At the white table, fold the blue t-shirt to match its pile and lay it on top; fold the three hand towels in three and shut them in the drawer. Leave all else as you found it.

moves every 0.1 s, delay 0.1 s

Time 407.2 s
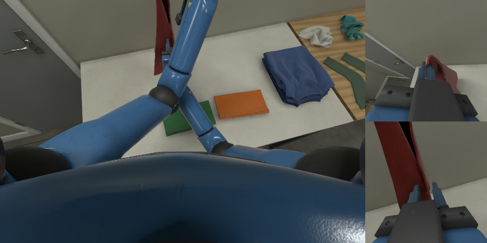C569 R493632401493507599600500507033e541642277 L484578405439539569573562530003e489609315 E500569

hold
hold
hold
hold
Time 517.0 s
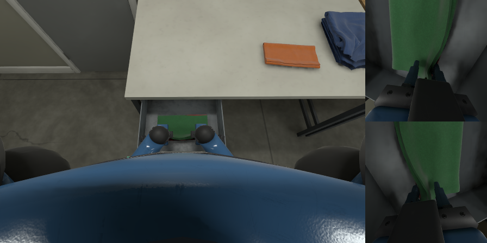C569 R525703315499596527499473596055e571644233 L481703314499596527501527404051e436644232 E500569

R500500494492500500505 L499500494492500500509
R500499496494500499500 L500500496495500500500
R500500497496500499500 L500500497496500500500
hold
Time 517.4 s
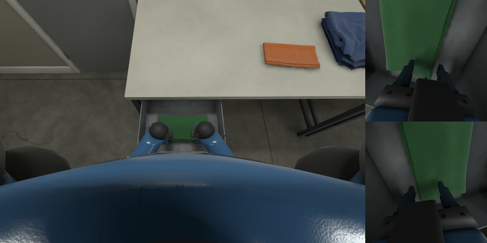C569 R525703313500598518499482598060e569645236 L481703312499598518501518402060e438644234 E500569

hold
hold
R500498501504500500496 L501498501504500500497
R500495502508501500490 L501496502508500500500
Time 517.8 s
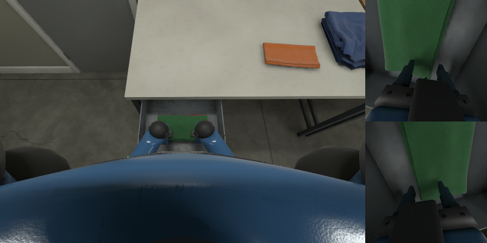C569 R525702313500598520499480598060e570645235 L481702312499598520501520402060e438644233 E500569

R500490502510501500500 L500490502510500500500
R500484501510500500489 L500484502510500500500
R500475500 L500476500
R501468499499500500500 L500468499499501500491
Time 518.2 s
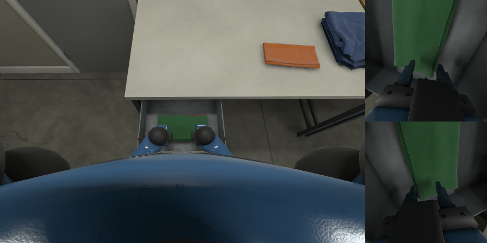C569 R525695313500595532500468595049e574643232 L481695313499595532501532405057e434643230 E500569

R500461499495500500500 L500461499495500500500
R499457500495500500500 L500457500495500500500
R500457503498500500500 L500457503498500500500
R500459508501500500500 L500459508501500500500
